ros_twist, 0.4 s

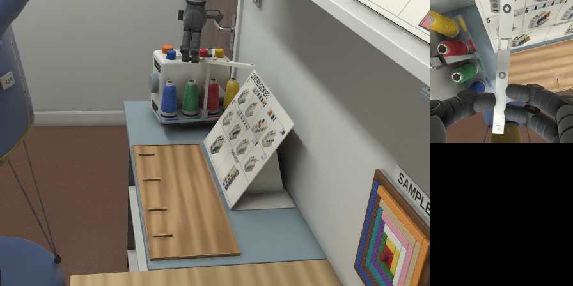R 707 36 300, -1 0 -100, -7 -100 0, 11, tips 0 -18 158, 15 15 160, -15 15 159. Base. Camera 786 -1751 905, 1 90 -45, 100 3 8

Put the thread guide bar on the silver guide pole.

twist: {linear: {x: -0.019, y: 0.082, z: 0.047}, angular: {x: 0.00, y: -0.01, z: 0.70}}
gripper: {position: 0.000}
thumb: {thumb_x: 0.000, thumb_y: 0.000, thumb_z: 0.000}
index: {index_x: 0.000, index_y: 0.000, index_z: 0.000}
middle: {middle_x: 0.000, middle_y: 0.000, middle_z: 0.000}
cmd_vel: {linear: {x: 0.000, y: 0.000}, angular: {z: 0.000}}
